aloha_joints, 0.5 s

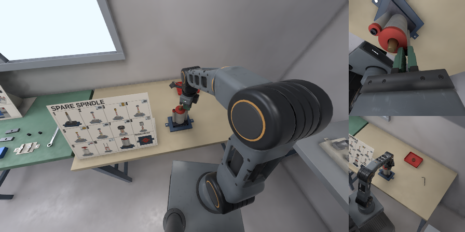R joints -21 9 111 0 60 133, 424 140 156, -1 0 -100, 93 -37 -1, 8. Torso joints 465. Base. Head 5 54. Camera 13 173 633, 58 5 -81, 9 -100 0
[-0.368, 0.154, 1.946, -0.001, 1.054, 2.321, 0.09, 0.465, 0.000, 0.000, 0.000, 0.090, 0.946]

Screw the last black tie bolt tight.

[-0.371, 0.152, 1.948, -0.004, 1.049, 2.420, 0.25, 0.465, 0.000, 0.000, 0.000, 0.089, 0.945]
